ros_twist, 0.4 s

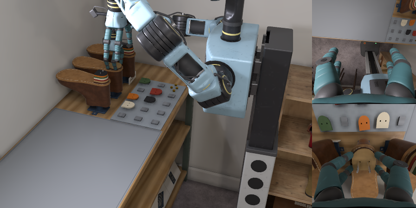R 597 -329 168, 0 0 -100, 7 100 0, 45, tips 19 -30 131, 19 31 131, -19 34 131, -19 -34 131. L 403 139 484, 0 0 -100, 0 -100 0, 112, tips 19 66 131, 19 -66 131, -19 -66 131, -19 66 131. Base. Camera -43 1357 1088, 21 -82 -54, -97 -26 2

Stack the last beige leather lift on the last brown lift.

right_twist: {linear: {x: -0.016, y: -0.003, z: 0.043}, angular: {x: 0.00, y: 0.00, z: 0.00}}
right_gripper: {position: 0.061}
right_thumb: {thumb_x: 0.000, thumb_y: -0.032, thumb_z: 0.002}
right_index: {index_x: 0.000, index_y: 0.038, index_z: 0.003}
right_middle: {middle_x: 0.000, middle_y: 0.038, middle_z: 0.003}
right_ring: {ring_x: 0.000, ring_y: -0.038, ring_z: 0.003}
left_twist: {linear: {x: 0.001, y: 0.000, z: 0.000}, angular: {x: 0.00, y: 0.00, z: 0.00}}
left_gripper: {position: 0.112}
left_thumb: {thumb_x: 0.000, thumb_y: 0.000, thumb_z: 0.000}
left_index: {index_x: 0.000, index_y: 0.000, index_z: 0.000}
left_middle: {middle_x: 0.000, middle_y: 0.000, middle_z: 0.000}
left_ring: {ring_x: 0.000, ring_y: 0.000, ring_z: 0.000}
cmd_vel: {linear: {x: 0.000, y: 0.000}, angular: {z: 0.000}}
